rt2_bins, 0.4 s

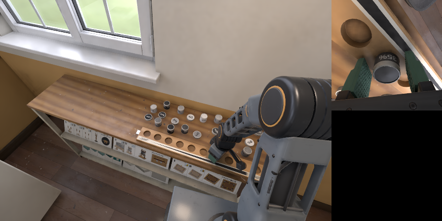R 370 39 35, 0 0 -100, -82 58 0, 54. Base. Camera 14 186 718, 62 16 -77, 25 -97 0

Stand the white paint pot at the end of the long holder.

0 140 133 151 128 128 137 109 128 128 128
